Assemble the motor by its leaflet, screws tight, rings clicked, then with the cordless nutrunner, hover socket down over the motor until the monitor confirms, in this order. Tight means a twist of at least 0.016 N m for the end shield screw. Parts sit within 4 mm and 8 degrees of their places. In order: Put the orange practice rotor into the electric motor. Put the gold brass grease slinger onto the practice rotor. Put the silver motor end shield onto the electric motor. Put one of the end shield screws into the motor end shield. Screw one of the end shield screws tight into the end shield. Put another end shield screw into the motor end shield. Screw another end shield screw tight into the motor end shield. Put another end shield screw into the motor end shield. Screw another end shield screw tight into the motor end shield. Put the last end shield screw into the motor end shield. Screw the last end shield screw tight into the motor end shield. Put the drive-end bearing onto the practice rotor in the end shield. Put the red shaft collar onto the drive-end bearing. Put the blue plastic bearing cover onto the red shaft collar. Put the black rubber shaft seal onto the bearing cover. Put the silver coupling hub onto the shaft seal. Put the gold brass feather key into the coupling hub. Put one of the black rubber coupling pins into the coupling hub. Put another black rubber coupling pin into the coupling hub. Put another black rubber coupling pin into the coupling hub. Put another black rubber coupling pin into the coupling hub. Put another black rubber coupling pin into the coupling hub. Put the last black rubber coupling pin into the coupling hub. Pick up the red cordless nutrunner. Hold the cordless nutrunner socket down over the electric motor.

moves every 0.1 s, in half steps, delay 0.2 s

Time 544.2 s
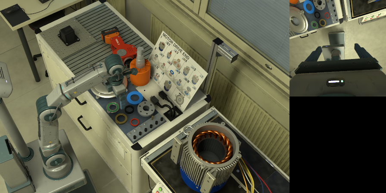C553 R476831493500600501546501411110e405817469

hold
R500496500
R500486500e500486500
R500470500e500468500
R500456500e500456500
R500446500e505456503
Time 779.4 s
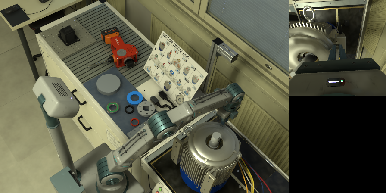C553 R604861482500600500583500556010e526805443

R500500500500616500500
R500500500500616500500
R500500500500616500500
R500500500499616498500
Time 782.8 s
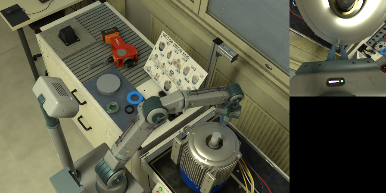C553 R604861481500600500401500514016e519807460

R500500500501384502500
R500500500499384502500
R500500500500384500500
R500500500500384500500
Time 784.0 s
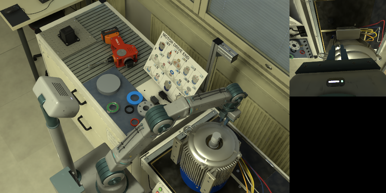C553 R604861482500600500572500431016e523805449

R500500500498384501500
R500500500500384500500
R500500500500384500500
R499498498500384500500
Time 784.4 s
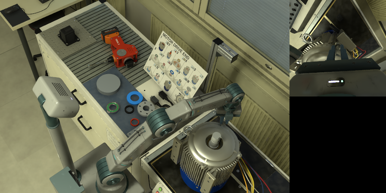C553 R604861482500600500600500507016e525805445

R500500500500384500500
R501500502500398500484
R500500500500476500500
R500500500500562500500
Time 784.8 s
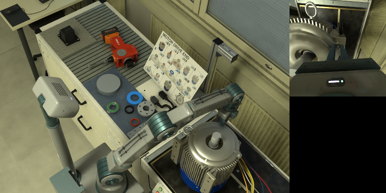C553 R604861482500600500562500579016e526806442

R498500501500608500500
R498500501500616500500
R498500501500616500500
R500500500500616500500
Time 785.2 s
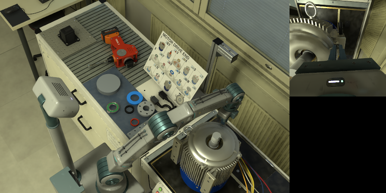C553 R604861482500600500577500564009e526805443

R500500500500616500500
R500500500500618500500
R500500500500618500500
R500500500499616498500
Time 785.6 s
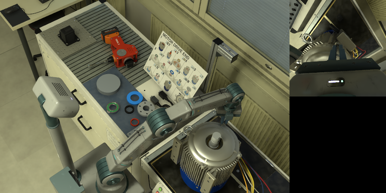C553 R604861482500600500599500486009e524805446

R500500500499616498500
R500500500500616500500
R500500500500616500500
R500500500499616498500
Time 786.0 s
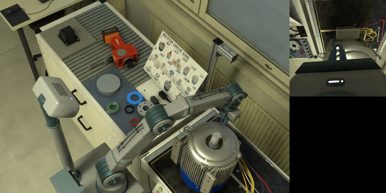C553 R604861482500600500556500417009e523805450

R500500500499618498500
R500500500500618500500
R500500500500616500500
R500500500499616498500
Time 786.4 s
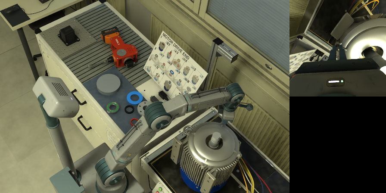C553 R604861482500600500476500403009e521805453

R500500500499616498500
R499500498499616498500
R499500498500616500500
R499500498500618500500
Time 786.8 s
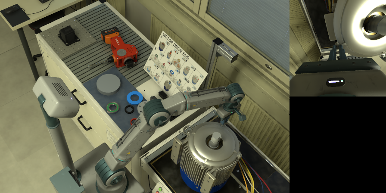C553 R604861482500600500412500453009e520806457

R498500499499618498500
R498500499499608498500
R498500499500570500500
R498500499498528501500
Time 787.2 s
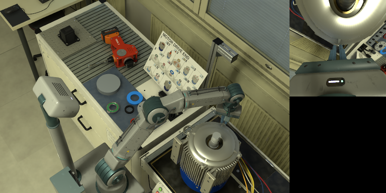C553 R604861482500600501406500534009e519807461

hold
hold
R498500499500452500510
R498500499501406502507
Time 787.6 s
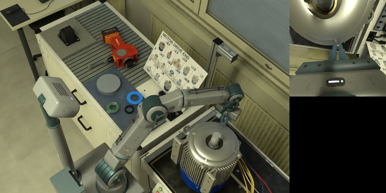C553 R604861482500600500421500562009e518807463

R500500500499384502500
R502500499498382501500
R500500500500382500500
R498498499501384502500
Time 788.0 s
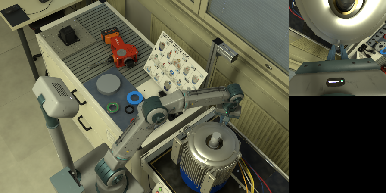C553 R604861482500600500401500514016e519807460

R499500498501384502500
R502502501501384502500
R500500500500384500500
R500500500500384500500
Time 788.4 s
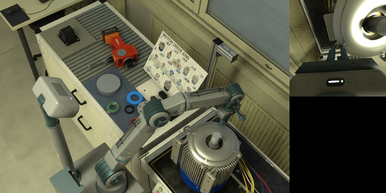C553 R604861482500600500423500436016e520806456

R500500500500384500500
R502500499500382500500
R500500500500382500500
R499500498501384502500
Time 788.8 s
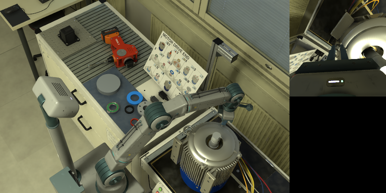C553 R604861482500600500496500400016e522805452

R500500500499384502500
R500500500498384501500
R500500500500384500500
R499498498500384500500
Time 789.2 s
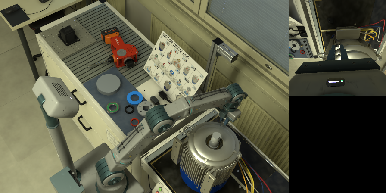C553 R604862482499600500572500431016e523805449

R500500500500384500500
R501500502500384500500
R500500500500384500500
R499500498500384500500
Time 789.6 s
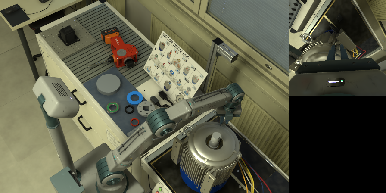C553 R604862482500600499600500507016e525805445

R500500500501382502500
R500500500501398502484
R502500499500476500500
R500500500500562500500
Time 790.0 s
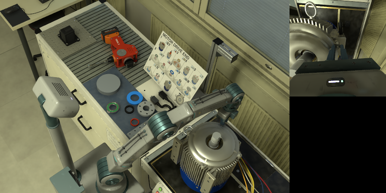C553 R604861482500600500562500579016e526805442

R500500500499608498500
R500500500499616498500
R500500500500618500500
R500500500500618500500
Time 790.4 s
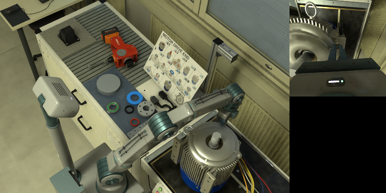C553 R604861482500600500577500564010e526806443

R500500500499616498500
R500500500499616498500
R500500500500616500500
R500500500500616500500
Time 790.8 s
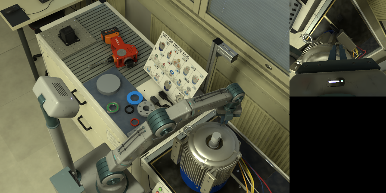C553 R604861482500600500599500486010e524805446

R500500500499616498500
R500500500499618498500
R500500500500618500500
R500500500500616500500
